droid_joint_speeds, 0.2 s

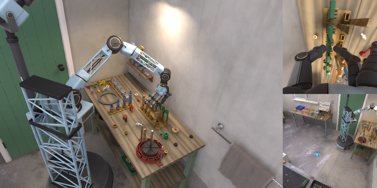R joints 15 56 -50 88 45 61 138, 572 -526 173, -5 4 -100, -83 56 6, 20, tips 0 -23 176, 30 124 157, 0 21 178, -30 124 157. Torso joints 528. Base. Camera -801 -874 1291, 75 29 -59, 39 -92 5

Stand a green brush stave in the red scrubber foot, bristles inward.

[0.02, 0.05, 0.04, 0.00, 0.03, -0.06, -0.02, 0.89, 0.000, 0.013, -0.001, 0.000, 0.000, 0.000, 0.000, -0.020, -0.002, 0.000, 0.000, 0.000, 0.000, 0.000, 0.000, 0.00]
